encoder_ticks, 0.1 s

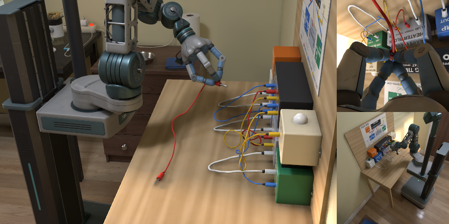R joints 26 -107 2 136 66 41 19, 481 47 999, 64 -38 -67, 77 38 52, 9, tips 0 -19 154, 15 0 153, 0 9 150, -9 0 150. Torso joints 556. Base. Camera 676 -1212 1551, -24 85 -47, 97 25 -5
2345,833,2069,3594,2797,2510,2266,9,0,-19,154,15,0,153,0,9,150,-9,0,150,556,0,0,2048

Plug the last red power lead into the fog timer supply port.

2365,863,2034,3615,2706,2378,2170,0,0,6,138,-20,0,125,0,-19,127,19,0,127,556,0,0,2048
